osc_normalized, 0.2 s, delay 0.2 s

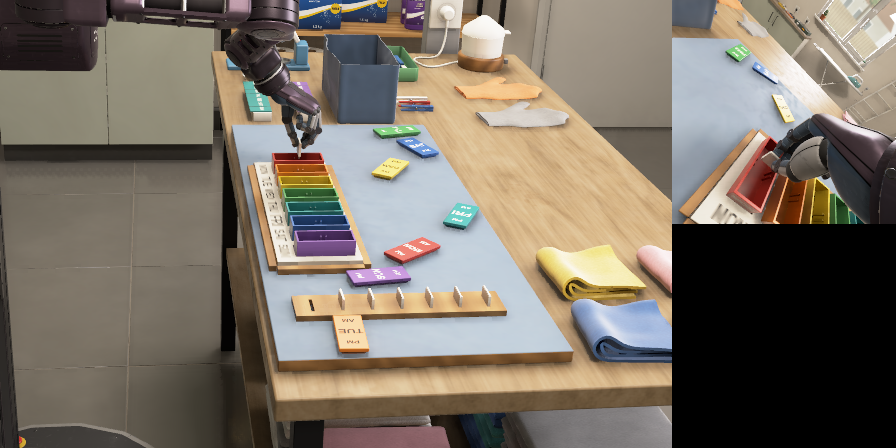R 467 94 92, 0 0 -100, 100 2 0, 0, tips 13 33 105, 20 46 105, 5 46 105, -9 35 50, -18 34 45. Base. Camera 219 -1770 773, 16 90 -41, 99 -15 5

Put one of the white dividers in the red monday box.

[0.003, 0.002, -0.049, 0.000, 0.000, 0.000, 1.00, 0.000, 0.000, 0.000, 0.000, 0.000, 0.000, 0.000, 0.000, 0.000, 0.000, 0.000, 0.000, 0.000, 0.000, 0.000, 0.000, 0.000, 0.000]
